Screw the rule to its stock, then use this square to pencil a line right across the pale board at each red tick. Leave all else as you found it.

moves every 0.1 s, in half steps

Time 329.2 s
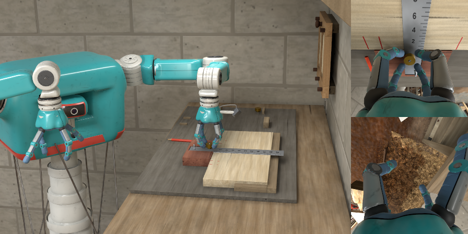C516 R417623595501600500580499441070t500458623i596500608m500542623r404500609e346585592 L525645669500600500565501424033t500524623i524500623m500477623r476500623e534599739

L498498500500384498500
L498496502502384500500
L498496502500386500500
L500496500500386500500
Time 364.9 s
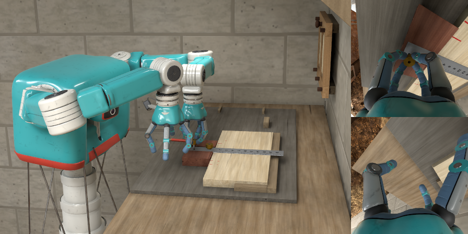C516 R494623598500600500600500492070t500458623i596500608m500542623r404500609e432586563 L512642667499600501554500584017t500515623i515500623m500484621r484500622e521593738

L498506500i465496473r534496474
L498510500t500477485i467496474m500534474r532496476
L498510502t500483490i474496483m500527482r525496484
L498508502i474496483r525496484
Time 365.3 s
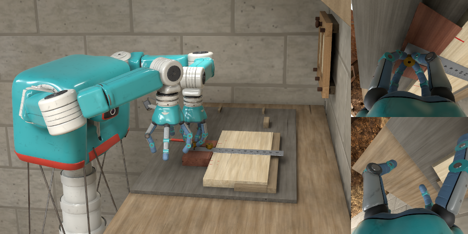C516 R494623598500600500600500492070t500458623i596500608m500542623r404500609e432586563 L512644667499600501554500584018t500515623i516500623m500484621r484500622e521594738

L498508500i474496483m500528481r525496484
Li474496483r525496484
Lt500481489i472496481m500530479r527496482
Lt500478486i469496477m500533475r531496478
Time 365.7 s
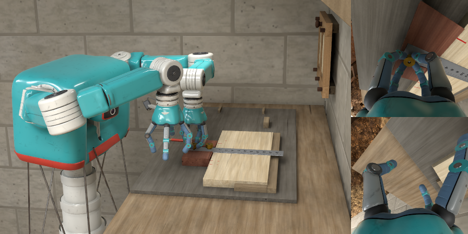C516 R494623598501600500600500492070t500458623i596500608m500542623r404500609e432586563 L512645667500600501554500584018t500515623i516500623m500484622r484500622e521595738

Lt500476485i466497474m500535472r533497475
Li467496475m500534474r533496476
L498500500500512500500t500480487i470496479m500530478r529496480
L498500500500530500500t500482489i473496482m500528481r526496483
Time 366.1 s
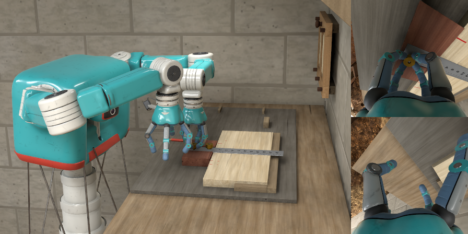C516 R494623598500600500600500492070t500458623i596500608m500542623r404500609e432586563 L512645667500600501556500583018t500515623i516500623m500484622r484500622e521595738

L498500500500562500500t500484491i475496484m500526484r524496485
L498500500498594500500t500484492i476496485m500525485r523496486
L498500500498610500500t500485492i477496486m500524485r522496487
L496500502500616500500i478496487m500523486r522496488
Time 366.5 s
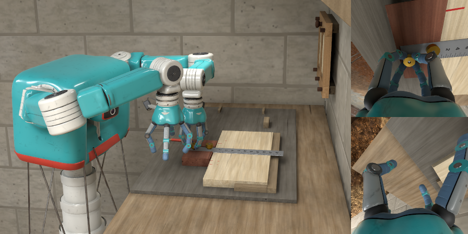C516 R494623598500600500600500492070t500458623i596500608m500542623r404500609e432586563 L512645667500600500594500535018t500515623i516500623m500483622r484500622e521595738

L496500502500616500500t500486492i478496487r521496488
L498500502500616500500t500486493i479496488m500522487r520496488
L498500502500616500500i480496488r520496488
L498500502502616500500i480496489m500522488r520496489
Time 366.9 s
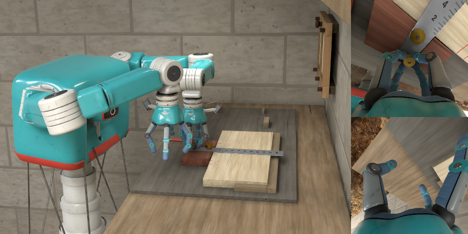C516 R494623598501600500600500492070t500458623i596500608m500542623r404500609e432586563 L512645667500600500588500452018t500515623i516500623m500483622r484500622e521596738

L498500502502616502500t500487493i480496489m500521488r520496489
L498500502500614502500i480496489r520496489
L498500502500616500500i480496489r520496489
L498500502500616500500i480496489r519496489
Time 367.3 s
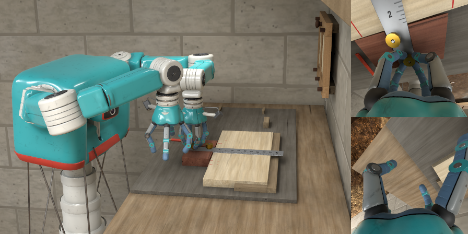C516 R494623598500600500600500492070t500458623i596500608m500542623r404500609e432586563 L512645667500600500522500402019t500515623i516500623m500483622r484500622e521596738

L498500502500616500500i480496489r520496489
L499500504500614500500i480496489r520496489
L499500504502614500500i480496489r520496489
L500500502502616500500t500486493i480496488m500522487r520496489
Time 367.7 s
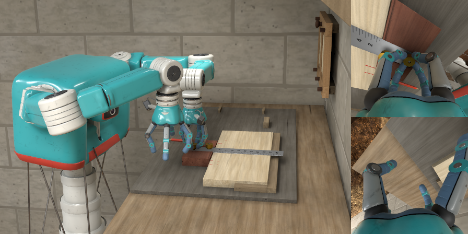C516 R494624598500600500600500492070t500458623i596500608m500542623r404500609e432586563 L512645667500600500441500419019t500515623i516500623m500483622r484500622e521596738

L500500502500616500500i480496488r520496489
L500500502500614500500i480496489m500521488r520496489
L500500502500616500500i480496489r520496489
L500500502502616500500i479496489r520496489
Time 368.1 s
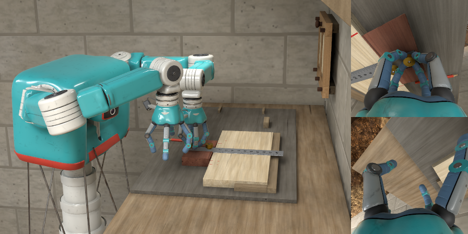C516 R494623598501600500600500492070t500458623i596500608m500542623r404500609e432586563 L512646667500600500400500491019t500515623i516500623m500483622r484500622e521597738

L500500502500614500500i479496489r520496489
L500500502500614500500i479496489r520496489
L500500502500616500500i479496488r520496489
L500500500500616500500i479496488r520496489
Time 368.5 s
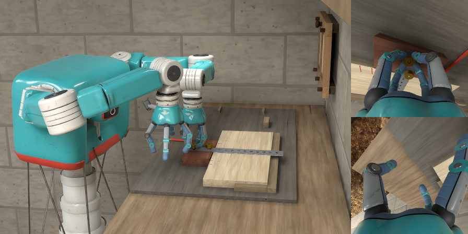C516 R494623598501600500600500492070t500458623i596500608m500542623r404500609e432586563 L512646667500600500428500569019t500515623i516500623m500483622r484500622e521597738

L500498500500614500500i479496488r519496489
L500498500500610500500i480496488r519496489
L500500500500572500500i480496488r519496489
L500498500500526500500i480496488r520496489
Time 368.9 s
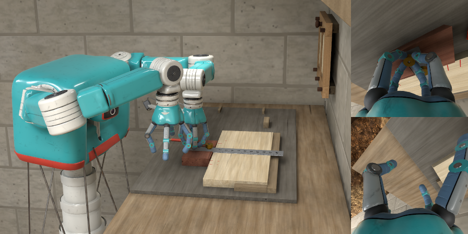C516 R494623598500600500600500492070t500458623i596500608m500542623r404500609e432586563 L512646667499600501492499600019t500515623i516500623m500483622r484500622e521597738

Li479496489r520496489
Li479496488m499522487r520496489
Lt500488494i483498491m500518490r516498491
L498500500500498498500t500495498i493499497m500507497r507499497
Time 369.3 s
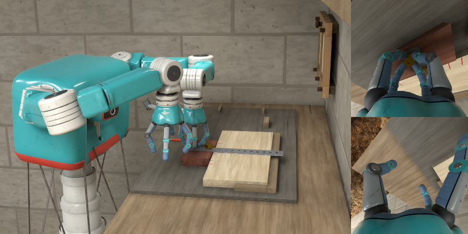C516 R494623598501600500600500492070t500458623i596500608m500542623r404500609e432586563 L512646667499600501494499600019t500515623i516500623m500483622r484500622e521597738

L498500500500496498500t500501500i501500500m500499500r499500500
L498498500500486500500t500502500i502500500m500498500r498500500
L500500500500474500500t500503500i503500500m500497500r497500500
L498500502500440500500t500504500i504500500m500497500r496500500
